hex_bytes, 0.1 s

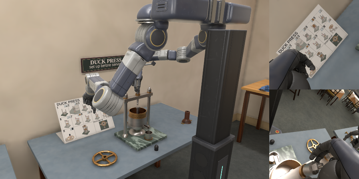R 31 389 1335, 0 100 1, -24 1 -97, 37, tips 15 21 124, 24 73 126, 7 72 126, -10 40 66, -21 39 59. L -235 452 1113, 0 100 0, 35 0 -94, 31, tips 15 -15 124, 15 -78 125, 7 -44 74, -10 -40 66, -21 -40 59. Base. Camera 740, 1 28 96, 100 -2 0

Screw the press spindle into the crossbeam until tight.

7FC8017FB7FA7FC5E69CA8008008008008008008008008008008008008008008007FB801801800800800AC3800800800800800800800800800800800800800800800800800800
